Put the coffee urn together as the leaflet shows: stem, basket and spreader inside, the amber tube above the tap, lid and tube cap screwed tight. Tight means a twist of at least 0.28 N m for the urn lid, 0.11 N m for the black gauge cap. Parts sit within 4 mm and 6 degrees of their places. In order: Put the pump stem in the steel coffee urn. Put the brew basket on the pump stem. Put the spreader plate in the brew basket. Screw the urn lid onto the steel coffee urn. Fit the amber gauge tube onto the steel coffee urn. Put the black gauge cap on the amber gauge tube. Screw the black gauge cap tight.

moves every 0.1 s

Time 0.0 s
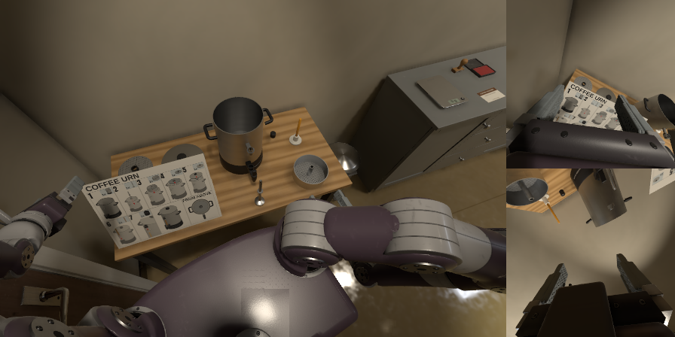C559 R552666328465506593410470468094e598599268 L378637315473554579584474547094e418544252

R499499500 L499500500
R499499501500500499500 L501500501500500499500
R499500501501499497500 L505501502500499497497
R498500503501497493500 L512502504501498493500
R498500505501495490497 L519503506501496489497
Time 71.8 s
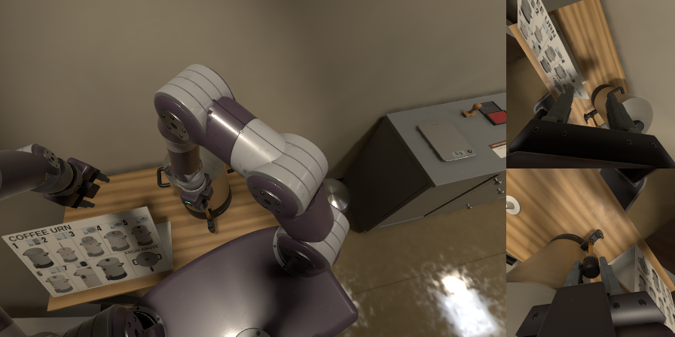C559 R458683326500600500470500405034e479561313 L399641316486595526537480591059e433540255

R501498498501483500500
R501498498500467500500
R501498499500456500500
R501498499500450500500
R501498499499448500500
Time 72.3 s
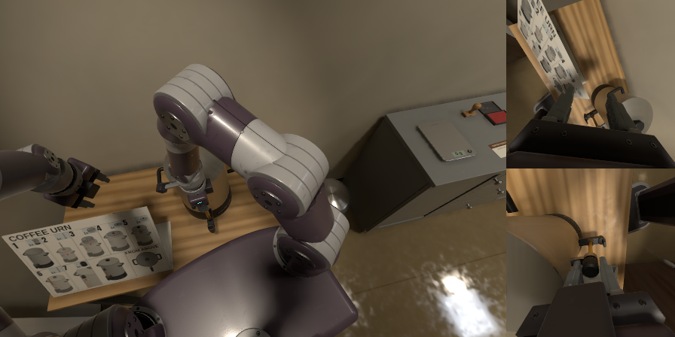C559 R458683326500600501542500409034e479560312 L399641316486595526537480591059e432540255

R501499499499448500500
R502499499500448500500
R502499499500447500500
R501500500500447500500
R500500500500447500500
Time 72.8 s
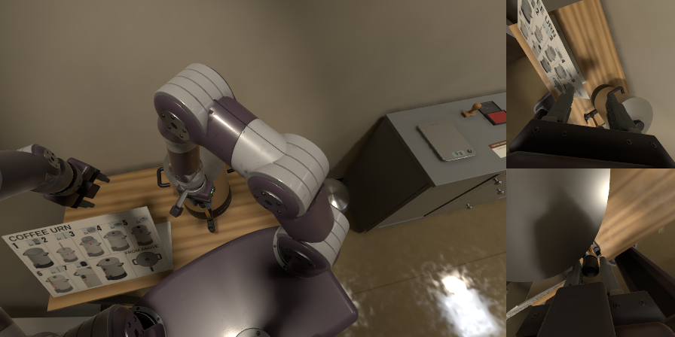C559 R458683326500600500597500477034e479560312 L398641316486595526537480591059e432540255

R501499500500447500500
R501499499500448500500
R501499499500448500500
R501499499500447500500e497499502 Le500501500
R501499499500447500500
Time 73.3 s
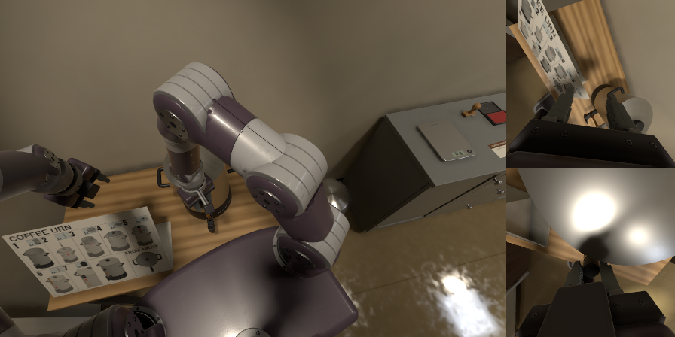C559 R458683326500600500563500578034e478560312 L398641316486595526537480591059e432541255

R501500500500447500500
R501500500500447500500
R501499499500448500500
R501499499500448500500
R501499499501447500500
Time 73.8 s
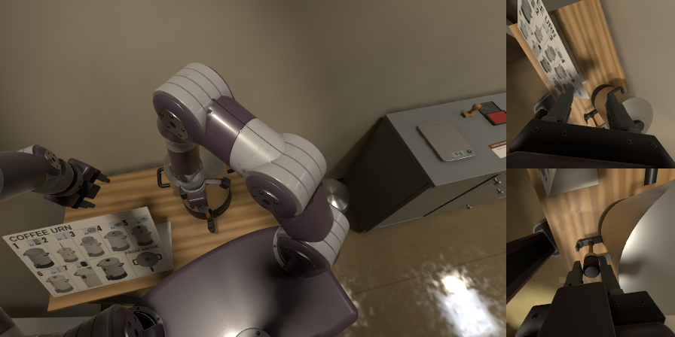C559 R458683326500600500467500594034e478560313 L399641316486595526537480591059e432541255

R501500500501447500500
R501500500500448500500
R501499499500448500500
R501499499500447500500
R501499499500447500500
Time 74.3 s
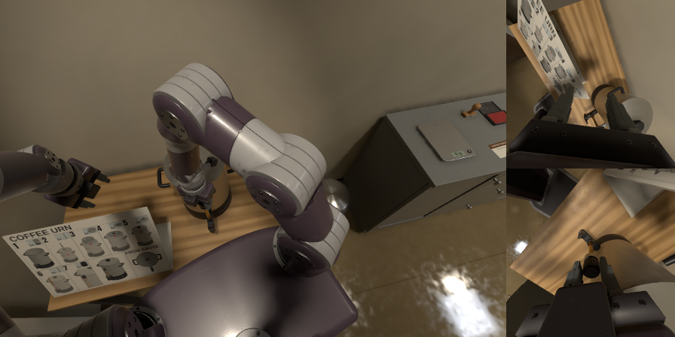C559 R458683326500600500402500522034e478560313 L399641316486595526537480591059e432541255

R500499499500448500500
R500499500500455500500
R501499500500464500500
R501499499500474501500
R501499499500484501500
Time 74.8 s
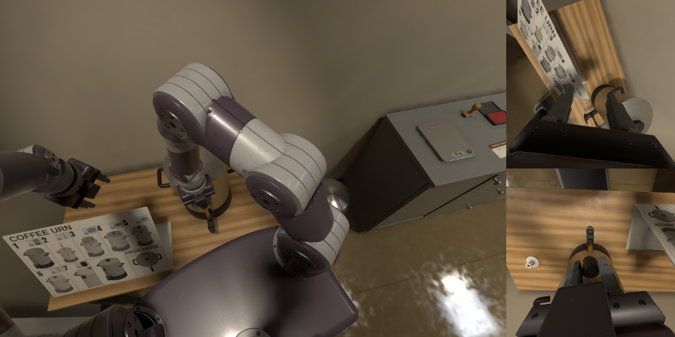C559 R458683325500600500411500453034e478560313 L399641316486595526537480591059e433541255

R501499499500493500500
hold
R501500500
R501500500500500500483
hold
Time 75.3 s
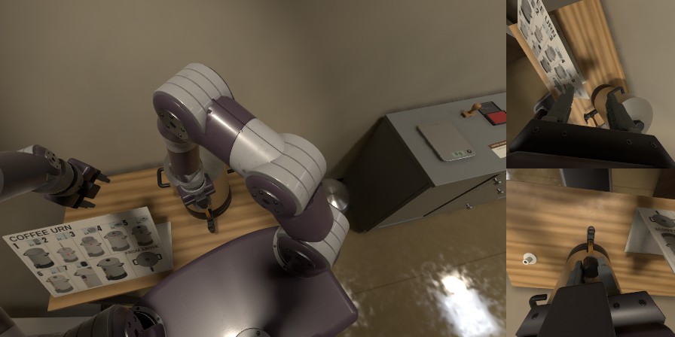C559 R458683326500600500413500450028e478560313 L398641316486595526537480591059e432541255

hold
hold
R501499499501503500500
R501499499501517500500
R501499499500532500500
R501499499500542500500
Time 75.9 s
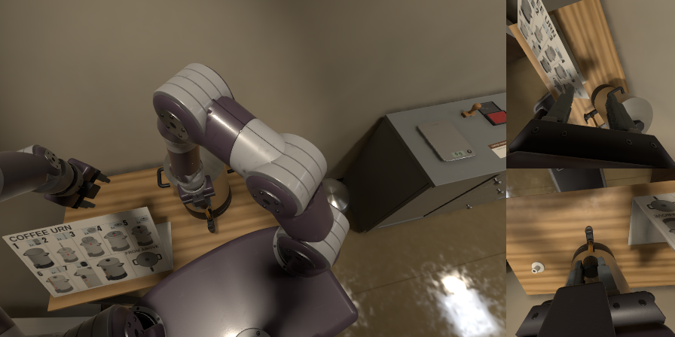C559 R458683326500600500404500474028e478560312 L399641316486595526537480591059e433541255

R501499499500548500500
R501499499500550500500
R501499499500550500500
R501499499500550500500
R501499499500551500500
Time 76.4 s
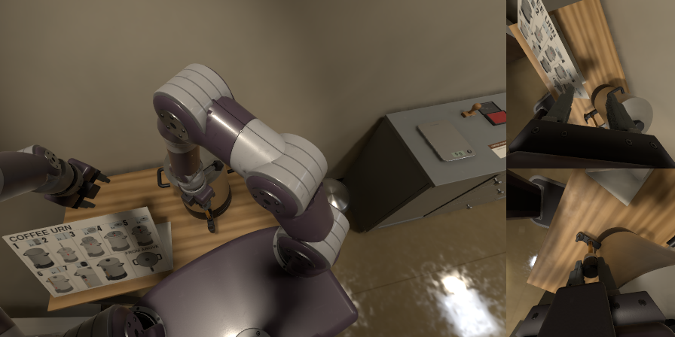C559 R458683326500600500422500563028e478560312 L399641316486595526537480591059e433541255

R501499499500551500500
R501499499500550500500
R501499499500550500500
R501499499500550500500
R501499499500550500500
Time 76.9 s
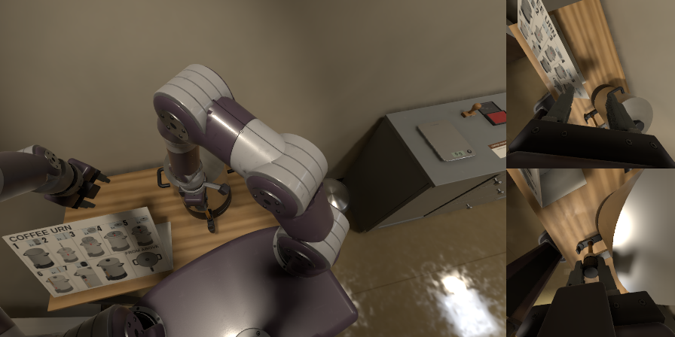C559 R458683326500600500508500600028e478561312 L399641316486595526537480591059e433541255

R501499499500550500500
R501499499500551500500
R501499498500551500500
R501499498500550500500
R501499498500550500500
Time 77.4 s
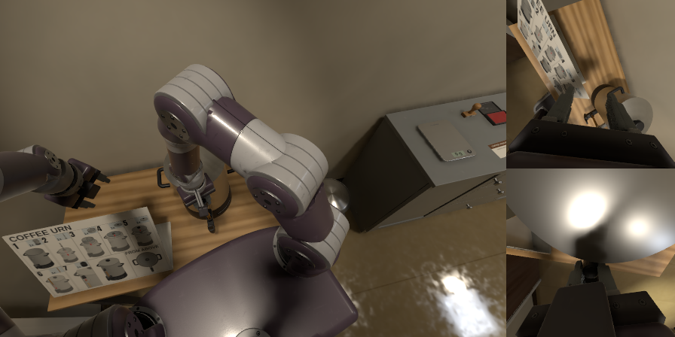C559 R458683326500600500587500549028e478561312 L399641316486595526537480591059e433541255

R501499498500550500500
R501499498500550500500
R501499498500550500500
R501499498500551500500
R501499498500550500500
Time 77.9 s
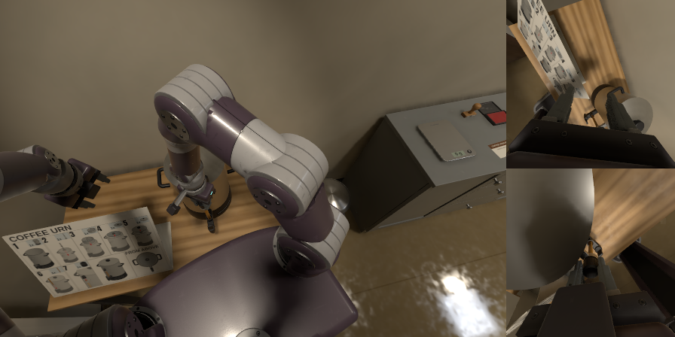C559 R458683326500600500590500456028e479561312 L399641316486595526537480591059e433541255

R501499498500550500500
R501499498500550500500
R501499498500550500500
R501499498500550500500
R501499498500549500500
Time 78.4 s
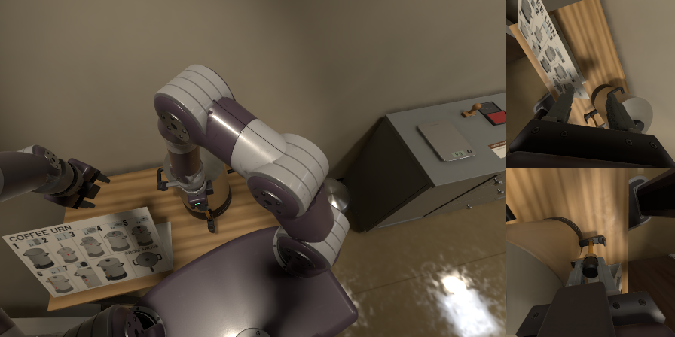C559 R458683326500600501524501403028e479561312 L399641316486595526537480591059e433541255

R500499499500540500500
R500499499500529500500
R500499499500515500500
hold
hold
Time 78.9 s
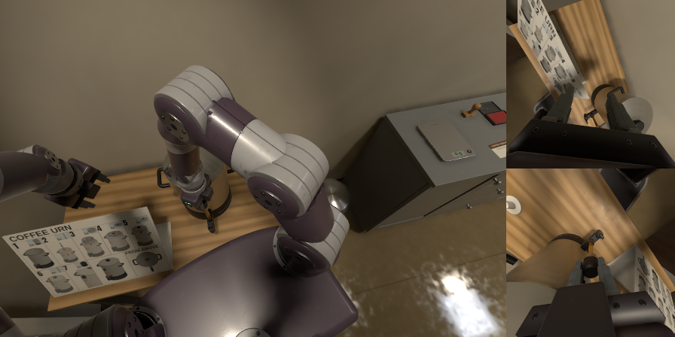C559 R458683326500600501470501405028e478561312 L398641316486595526537480591059e432541255

R500499499500500501510
R500499499500500501506
R501499499499500500500
hold
R501499499500497500500
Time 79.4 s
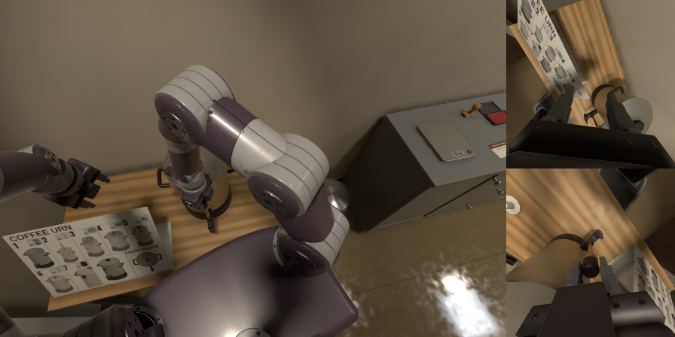C559 R458683326500600500469500405034e479561313 L399641316486595526537480591059e433541255

R501499499500483500500
R501500499500468500500
R501500499500457500500
R501499499500450500500
R501499500500447500500
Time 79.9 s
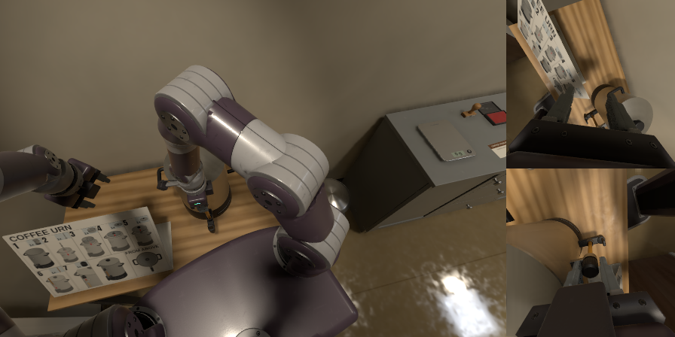C559 R458683326500600500532500405034e479561312 L398641316486595526537480591059e432541255

R501499500500447500500
R501499499500448500500
R501499499500448500500
R501499499500447500500
R501499499500447500500
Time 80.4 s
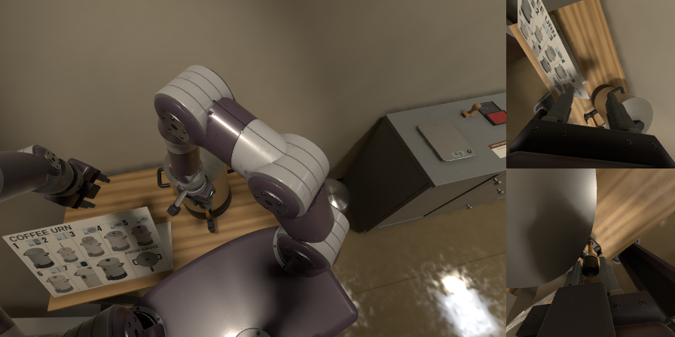C559 R458683326500600500597500478034e479561312 L399641316486595526537480591059e433541255

R501500500500447500500
R501500500500448500500
R501499499500447500500
R501499499500448500500
R501499499500447500500
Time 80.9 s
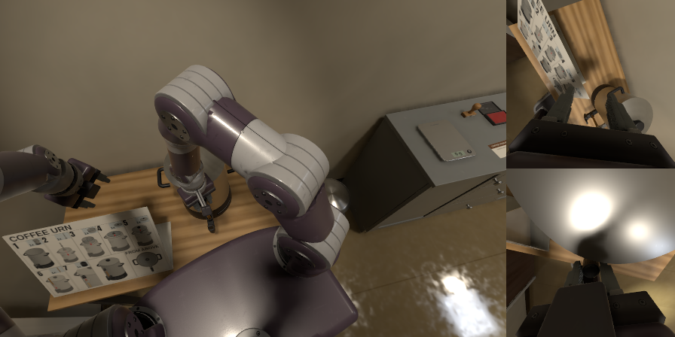C559 R458683326500600500570500571034e479561312 L399641316486595526537480591059e433541255

R501499499500447500500
R501499499500447500500
R501499500500448500500
R501499500500448500500
R501500499501447500500
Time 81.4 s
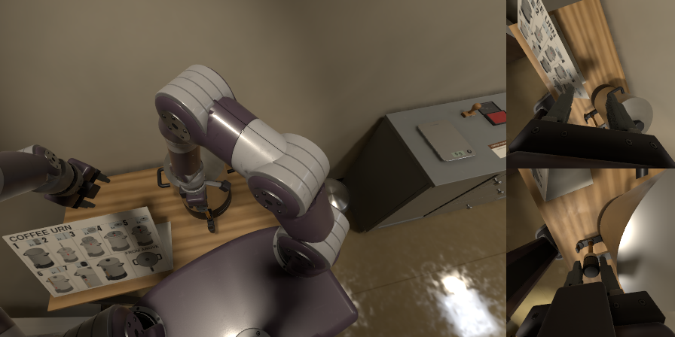C559 R458683326500600500477500597034e479561312 L398641316486595526537480591059e432541255

R501500499501447500500
R501499499500448500500
R500499500500447500500
R500499500500447500500
R501499499500448500500
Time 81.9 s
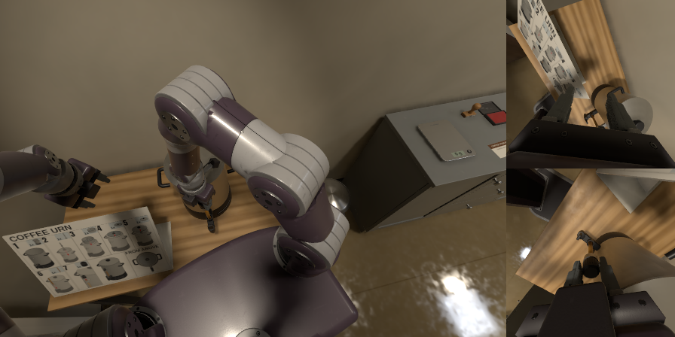C559 R458683326500600500409500541034e479561312 L398641316486595526537480591059e432541255

R501499499500449500500
R501499499500455500500
R501499499500463500500
R501499500500474501500
R501499500500484501500
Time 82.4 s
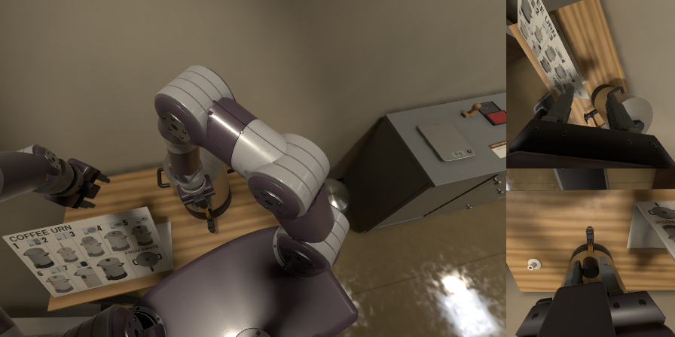C559 R458683326500600500410500456034e479561312 L399641316486595526537480591059e432541255

R501500499501492500500
hold
R501499499
R501499499500500500483
R501499500
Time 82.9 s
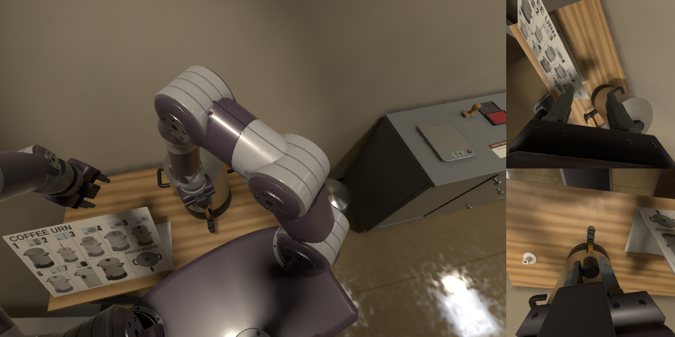C559 R458683326500600501414501450028e479561312 L399641316486595526537480591059e433541255

hold
hold
R500499500500503500500
R501499500500517500500
R501499500500533501500
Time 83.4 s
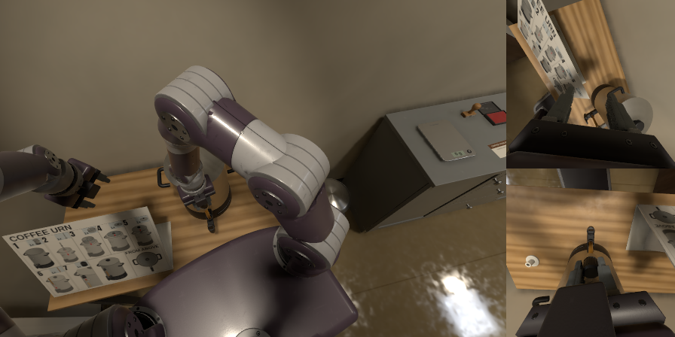C559 R458683326500600500409500460028e479561312 L398641316486595526537480591059e432541255

R501499500500543501500
R501499500500548500500
R501499500500550500500
R501499500500551501500
R501499500500550500500
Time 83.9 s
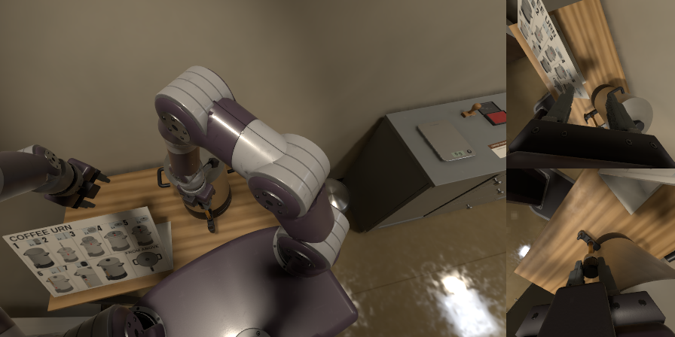C559 R458683326500600500412500547028e479561312 L399641316486595526537480591059e433541255

R502499500500550500500
R502499500501551501500
R502499500500551500500
R502499499500550500500
R502499499501550500500
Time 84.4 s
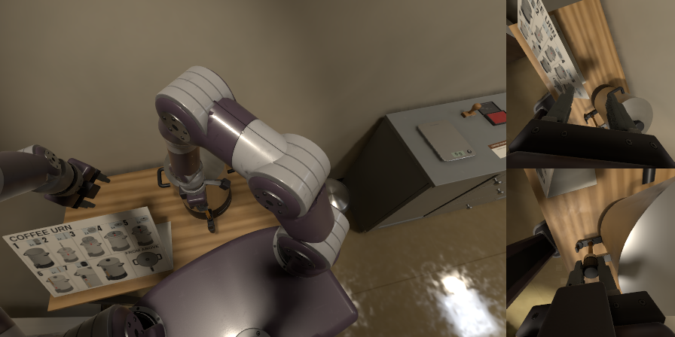C559 R458684326500600500489500599028e479561312 L399641316486595526537480591059e433541255

R502499499500550500500
R502499499500550500500
R502499499500551500500
R502499498500550500500
R502499498500550500500
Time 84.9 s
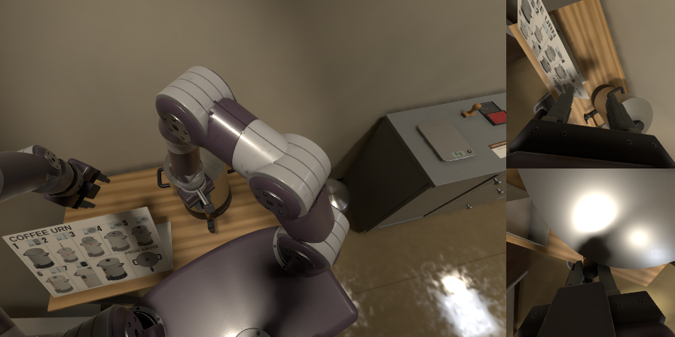C559 R458684326500600500576500565028e479561312 L399641316486595526537480591059e433541255

R502499498500551500500
R502499498500551500500
R502499498500550500500
R501499498500550500500
R501499498500550500500
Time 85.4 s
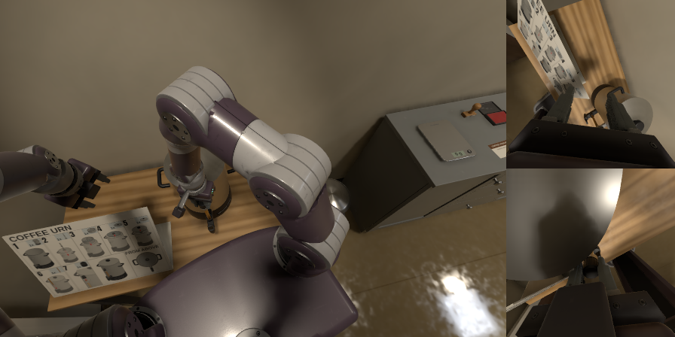C559 R458684326500600500597500475028e479561312 L399641316486595526537480591059e433541255

R501499498500551500500
R501499498500551500500
R500499498500550500500
R500499498500550500500
R500499498500550500500
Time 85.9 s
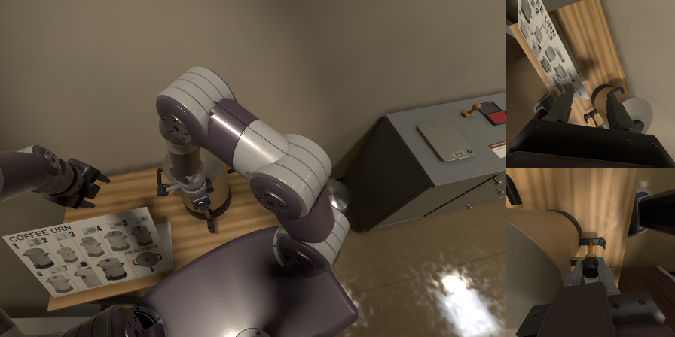C559 R458684326500600501533501406028e479561312 L398641316486595526537480591059e432541255

R500499498500549500500
R500499499500540500500
R500499499500528500500
R500499499500515500500
hold
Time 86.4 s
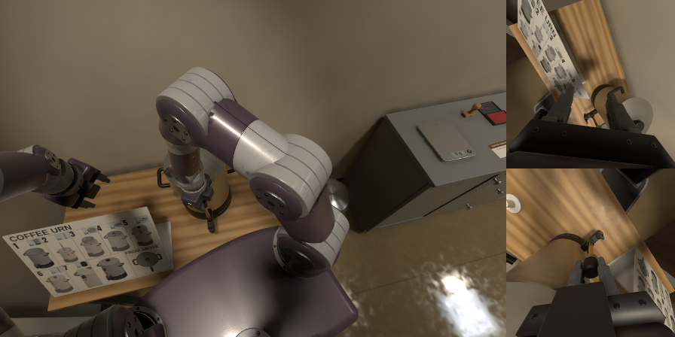C559 R458684326500600501470501405028e479561312 L398641316486595526537480591059e432541255

hold
R500499499500500500510
R500499499500500500506
hold
hold
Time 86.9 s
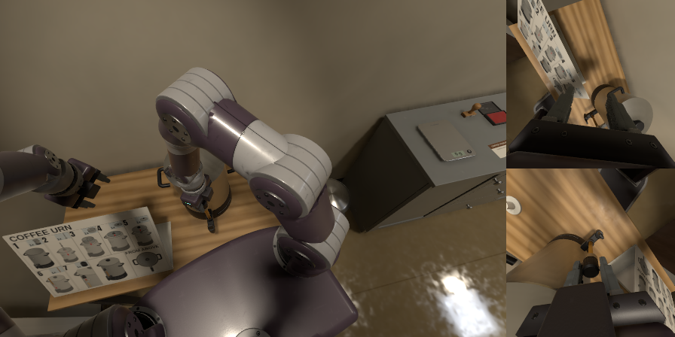C559 R458684326500600501469501405034e479561312 L399641316486595526537480591059e433541255

R501500499500497501500
R501499499500483501500
R501499500500468500500
R501499500500457500500
R501499499500450500500
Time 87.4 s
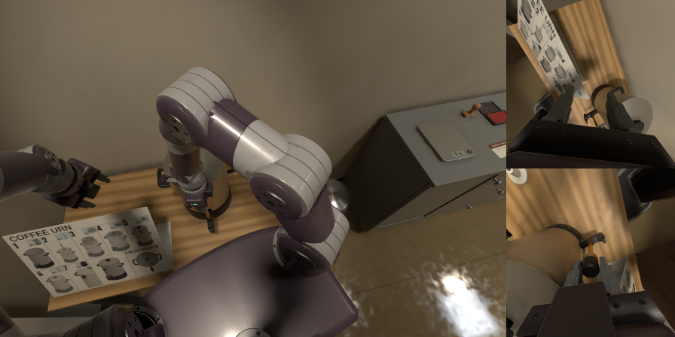C559 R458684326500600500513500401034e479561312 L398641316486595526537480591059e432541255

R501499499500448500500
R501500499500447500500
R501500499500447500500
R501499499500447500500
R501499499500448500500
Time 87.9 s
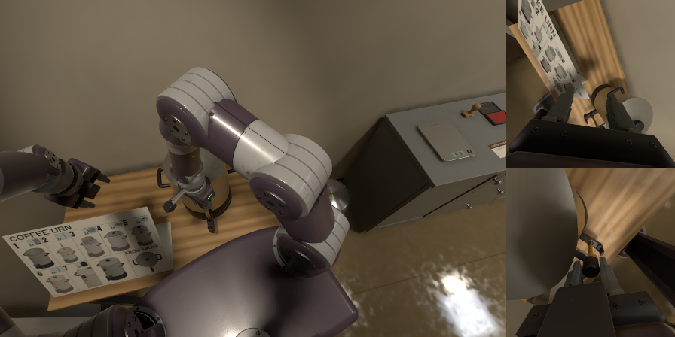C559 R458684326500600500591500459034e479561312 L398641316486595526537480591059e432541255

R502499499500448500500
R501499500500447500500
R501499500500447500500
R501499499500447500500
R501499499501448500500
